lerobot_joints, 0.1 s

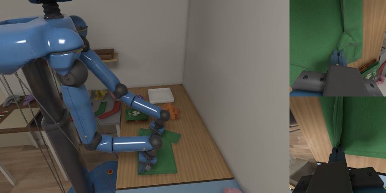R joints 13 -6 95 -1 -110 -92, 306 -269 27, -37 7 -93, 91 -18 -37, 5. L joints -36 34 38 -2 -96 -97, 442 -33 31, -30 27 -92, -67 62 40, 5. Torso joints 740. Camera 204 -869 895, 20 83 -53, 96 -26 -5
{"right_j1.pos": 12.7, "right_j2.pos": -6.1, "right_j3.pos": 94.7, "right_j4.pos": -0.7, "right_j5.pos": -110.4, "right_j6.pos": -91.6, "right_grip.pos": 5, "left_j1.pos": -35.7, "left_j2.pos": 34.5, "left_j3.pos": 38.1, "left_j4.pos": -2.3, "left_j5.pos": -96.1, "left_j6.pos": -96.6, "left_grip.pos": 5, "t1.pos": 740.4}

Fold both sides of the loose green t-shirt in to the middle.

{"right_j1.pos": 12.6, "right_j2.pos": -6.1, "right_j3.pos": 94.7, "right_j4.pos": -0.8, "right_j5.pos": -110.5, "right_j6.pos": -91.5, "right_grip.pos": 0, "left_j1.pos": -35.7, "left_j2.pos": 34.4, "left_j3.pos": 38.2, "left_j4.pos": -2.5, "left_j5.pos": -96.1, "left_j6.pos": -96.6, "left_grip.pos": 7, "t1.pos": 740.4}
